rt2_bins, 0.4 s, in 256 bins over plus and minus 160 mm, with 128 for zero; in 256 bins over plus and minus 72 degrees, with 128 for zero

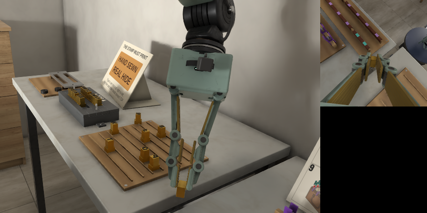R 763 -169 50, -40 -35 -85, -69 73 2, 15. Camera 450 -512 369, 55 75 -36, 82 -57 6

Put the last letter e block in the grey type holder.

0 136 196 144 172 127 139 255
